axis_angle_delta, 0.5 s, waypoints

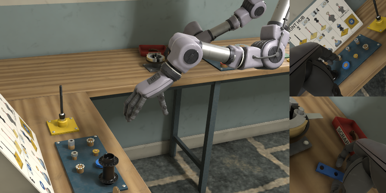R 236 -459 781, -1 0 -100, 51 -86 0, 15, tips 15 25 108, 23 68 109, 5 43 74, -11 40 66, -27 38 60. L 593 425 960, 0 0 -100, -100 0 0, 96, tips 15 12 123, 26 -105 124, 5 -106 125, -16 -106 122, -40 -102 103. Base. Camera 860 1470 1524, -22 -88 -43, -97 22 5

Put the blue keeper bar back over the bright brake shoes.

right position: 0.0 0.0 -0.4; rotation: -0.59 -0.69 0.42 0.1; gripper: 1.1; thumb: 0.0 0.4 0.0; index: -0.1 -0.4 0.0; middle: 0.0 0.0 -0.1; ring: 0.0 0.0 -0.1; little: 0.0 0.0 0.0
left position: 0.0 0.0 0.0
base: 0.0 0.0 0.0
